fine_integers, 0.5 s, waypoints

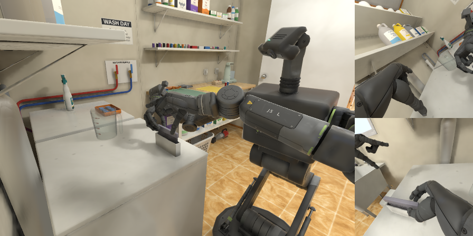R 400 -378 98, -2 74 -67, 100 3 0, 22, tips 15 29 124, 24 65 126, 7 65 125, -10 42 59, -21 40 55. L 516 -210 213, 40 -56 -73, -33 65 -68, 71, tips 15 12 123, 15 -104 124, 6 -43 74, -10 -40 66, -22 -39 59. Camera 821 221 405, -62 -71 -34, -76 66 0
40042,-37828,9824,-16919,-17483,-7594,2183,1475,2856,12438,2361,6530,12600,661,6547,12544,-984,4191,5904,-2140,3964,5454,51641,-20973,21329,-6823,26144,-9957,7109,1478,1221,12263,1490,-10437,12411,609,-4339,7373,-1019,-4003,6599,-2166,-3946,5930

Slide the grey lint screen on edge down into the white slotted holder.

39854,-38317,12529,-16919,-17482,-7591,4529,1474,1653,12434,2361,7705,12528,662,7646,12546,-974,4085,6418,-2125,3941,5730,51654,-20970,21329,-6823,26141,-9961,7128,1472,1214,12264,1489,-10603,12389,611,-4341,7384,-1025,-4000,6558,-2089,-3955,5872
